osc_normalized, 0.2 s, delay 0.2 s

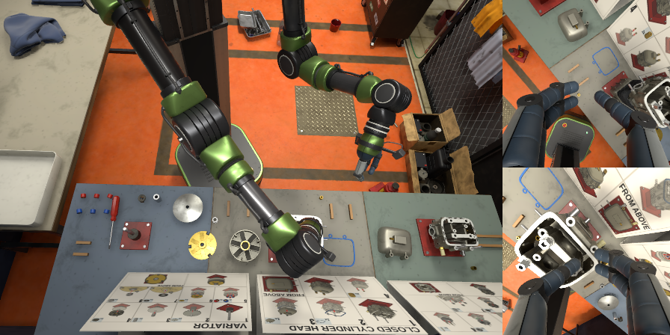R 701 -43 254, 0 0 -100, 42 -91 0, 18, tips 0 -16 145, 12 19 147, -12 19 147. L 627 230 312, 37 1 -93, 32 -94 12, 21, tips 0 20 146, 12 -18 146, -12 -18 146. Base. Camera 740 -253 1080, -34 23 -91, 48 88 4

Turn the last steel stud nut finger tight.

[-0.008, -0.032, -0.001, 0.000, 0.000, 0.000, 0.70, 0.000, -0.010, 0.002, 0.000, 0.000, 0.000, 0.000, 0.000, 0.000, 0.000, 0.000, 0.000, 0.000, 0.000, 0.000, 0.67, 0.000, 0.000, 0.000, 0.000, 0.000, 0.000, 0.000, 0.000, 0.000, 0.000, 0.000, 0.000]
